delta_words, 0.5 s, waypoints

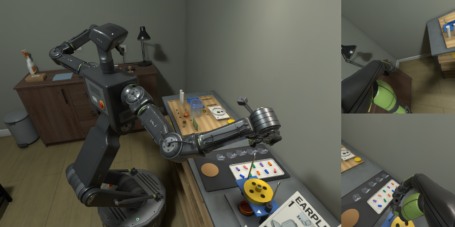R 306 499 563, -16 94 31, 88 0 48, 14, tips 15 31 124, 23 59 126, 6 61 126, -10 43 56, -22 41 51. L -428 430 1475, 0 100 0, -73 0 -68, 96, tips 15 12 123, 21 -106 124, 4 -106 125, -13 -107 122, -28 -104 102. Base. Camera 815, -1 55 84, 100 3 0

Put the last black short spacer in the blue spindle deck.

R right 7 down 6 near 24 tipnear 1 close 14t500509497i500495498m500495497r500500500l500500500 L right 0 B500500500
